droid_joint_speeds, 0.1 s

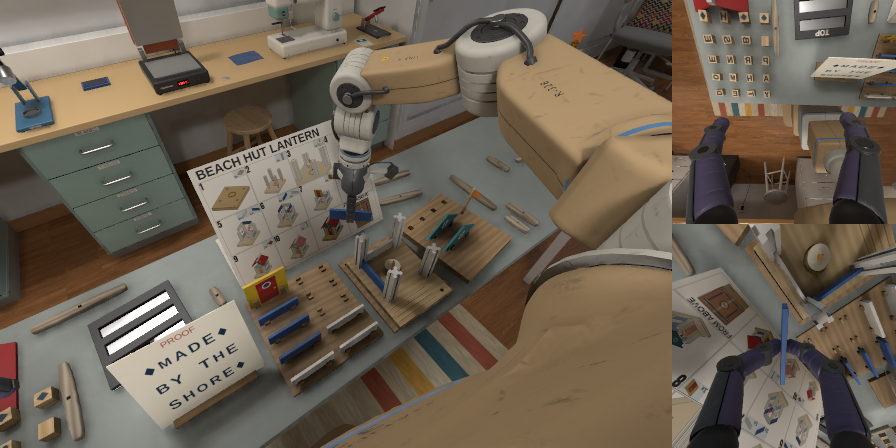R joints 92 39 -114 69 -68 10 -16, 454 -387 148, 0 2 -100, -73 68 1, 0, tips 0 -9 145, 0 7 146. L joints 121 32 -101 116 -83 25 -97, 346 222 344, 0 0 -100, 0 -100 0, 126, tips 0 75 146, 0 -74 147. Torso joints 606. Base. Head -38 48. Camera 79 -49 678, 52 -41 -75, -62 -79 0

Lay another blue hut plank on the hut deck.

[0.07, 0.64, 0.24, 0.44, -0.23, -0.18, 0.84, 1.00, 0.000, 0.000, 0.000, 0.000, 0.000, 0.000, 0.00, 0.00, 0.00, 0.00, 0.00, 0.00, 0.00, 0.00, 0.000, 0.000, 0.000, 0.000, 0.000, 0.000, 0.000, 0.000, 0.000, 0.00, 0.00, 0.00]
